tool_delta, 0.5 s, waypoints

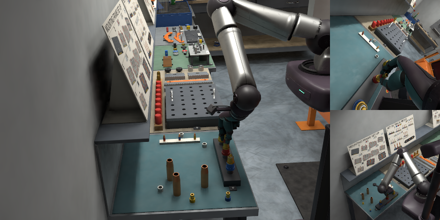R 180 648 1050, -1 100 0, -20 0 98, 9, tips 15 34 124, 24 58 126, 7 59 125, -10 42 56, -22 42 51. Base. Camera 753, -3 45 89, 100 6 0

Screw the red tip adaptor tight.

R499499500500499588491t502522492i497490496m499489495r500502499l500500500 B500500500
